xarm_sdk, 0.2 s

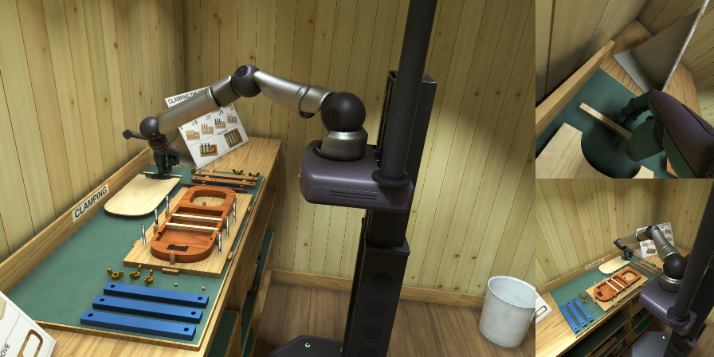R 669 -268 31, 0 0 -100, -1 -100 0, 22, tips 15 28 124, 24 65 125, 6 65 125, -10 40 66, -21 39 60. Base. Camera 125 1067 647, 11 -91 -41, -99 -14 5
arm.set_servo_cartesian([669.3, -267.8, 30.7, 180.0, 0.0, -0.8])
arm.set_gripper_position(195)
arm.move_thumb(14.7, 28.3, 124.2)
arm.move_index(23.6, 65.4, 125.2)
arm.move_middle(6.4, 65.4, 125.4)
arm.move_ring(-9.9, 40.5, 65.6)
arm.move_little(-21.5, 38.9, 59.6)
base.move(0.0, 0.0, 0.0)

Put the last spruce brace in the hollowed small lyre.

arm.set_servo_cartesian([669.4, -267.6, 29.5, 179.9, 0.0, -0.8])
arm.set_gripper_position(139)
arm.move_thumb(14.7, 33.3, 124.2)
arm.move_index(23.6, 60.4, 125.2)
arm.move_middle(6.5, 60.4, 125.4)
arm.move_ring(-9.9, 41.0, 65.1)
arm.move_little(-21.3, 38.9, 59.6)
